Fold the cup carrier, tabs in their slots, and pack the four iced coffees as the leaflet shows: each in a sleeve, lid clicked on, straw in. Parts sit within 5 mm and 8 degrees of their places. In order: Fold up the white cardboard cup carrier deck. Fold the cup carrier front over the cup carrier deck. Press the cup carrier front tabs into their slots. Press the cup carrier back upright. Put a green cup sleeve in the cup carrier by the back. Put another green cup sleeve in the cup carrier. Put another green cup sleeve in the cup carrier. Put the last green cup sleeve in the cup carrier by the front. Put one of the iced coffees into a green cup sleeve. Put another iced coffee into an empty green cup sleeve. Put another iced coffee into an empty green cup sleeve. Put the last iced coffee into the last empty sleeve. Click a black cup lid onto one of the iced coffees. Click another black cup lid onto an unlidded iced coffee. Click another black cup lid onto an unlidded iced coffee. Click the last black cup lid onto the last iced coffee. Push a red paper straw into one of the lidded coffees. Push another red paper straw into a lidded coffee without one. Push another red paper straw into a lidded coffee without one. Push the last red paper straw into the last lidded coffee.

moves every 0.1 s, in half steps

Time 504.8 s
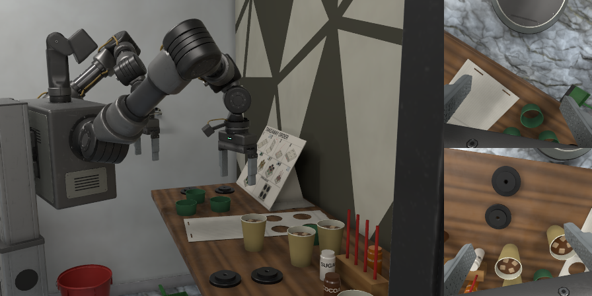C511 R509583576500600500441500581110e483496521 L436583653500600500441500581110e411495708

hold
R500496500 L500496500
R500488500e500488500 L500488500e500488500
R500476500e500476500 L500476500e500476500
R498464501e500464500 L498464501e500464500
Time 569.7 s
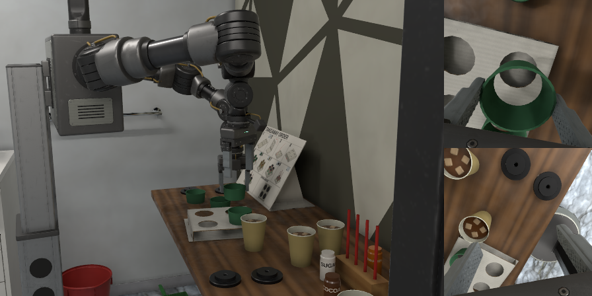C511 R510581585500600500440500420092e507490529 L510621678500600500599500514080e468522711

L499558506
L500556504
L499544503
L500528500
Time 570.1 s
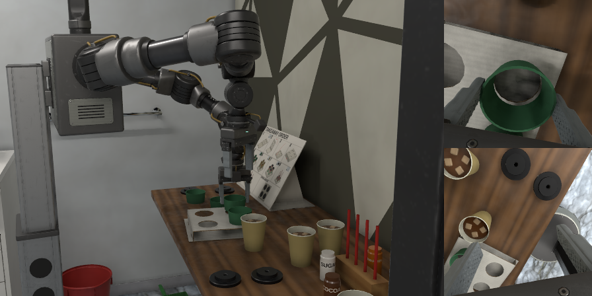C511 R510581585500600500440500420092e507490529 L510633679500600500599500514080e467530707

L500514500
hold
hold
hold
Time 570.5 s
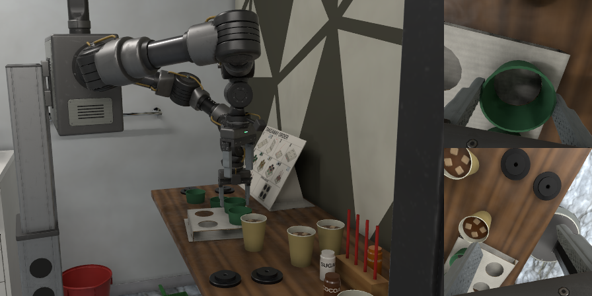C511 R510581585500600500440500420092e507490529 L510634679500600500599500514080e467532706

L500502500500500500514
L500502500502500499513
hold
hold
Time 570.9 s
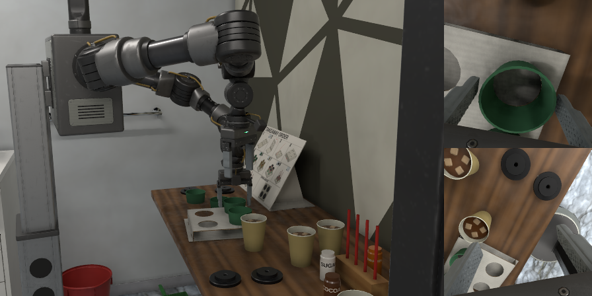C511 R510581585500600500440500420092e507490529 L510635679500600501599500514093e467532706

L498494501
L498476501
L499460503e504464518
L496454509500502500500
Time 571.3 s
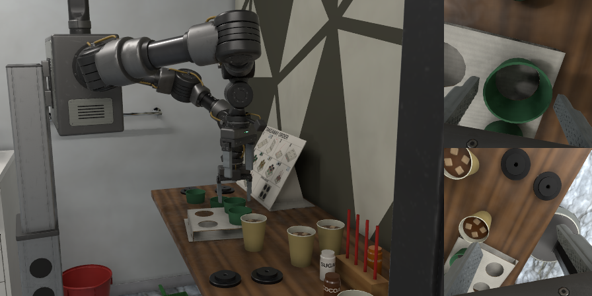C511 R510581585500600500440500420092e507490529 L510629679501600501599499514093e467528708

L490462525
L481472552498504501500
L471484577498508501509
L464494593500510500500
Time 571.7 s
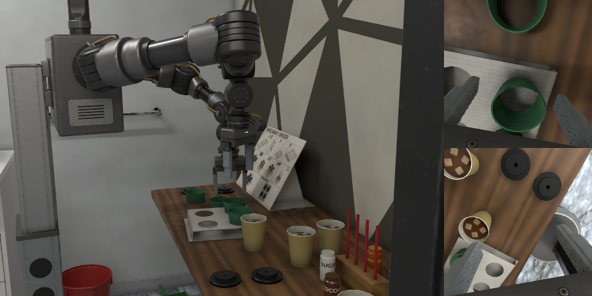C511 R510581585500600500440500420092e507490529 L505624690500600500600500509093e465523720

L463500599500512500500
L464508596500512500500e466488578
L465516588500510500500e469492564
L473526566500506500500e476504544
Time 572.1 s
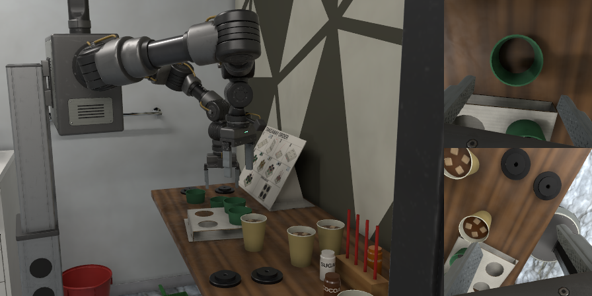C511 R510581585500600500440500420092e507490529 L498627709501600500600499502102e459520736

L483530544500504500500e484518524
L492520521
hold
L500500500
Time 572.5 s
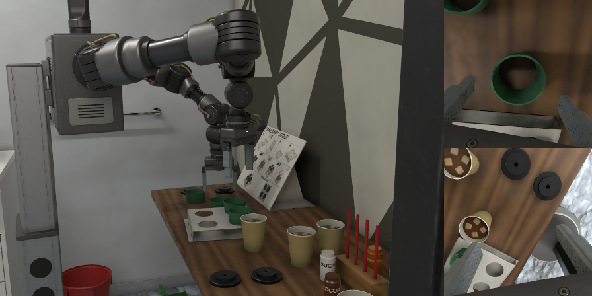C511 R510581585500600500440500420092e507490529 L497630713501600500600499501102e456522740

hold
hold
L499520498499500503500
L502540499
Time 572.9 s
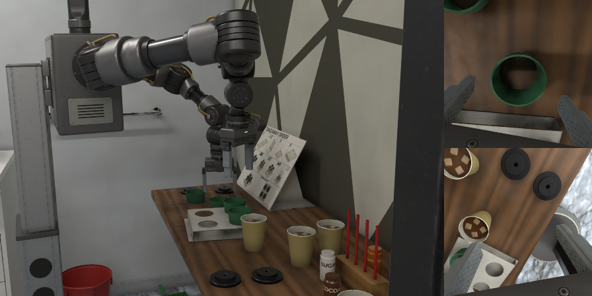C511 R510581585500600500440500420092e507490529 L497632713500600500600500501102e456523739

L502552499
L502548499
L499544498
L500536500
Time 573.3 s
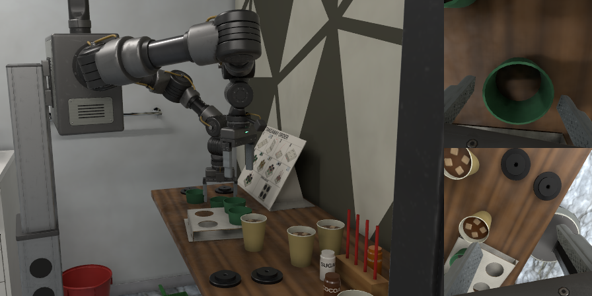C511 R510581585500600500440500420092e507490529 L497642713499600500600501501102e457531735

L500522500
L500508500
hold
L498500501500500500472
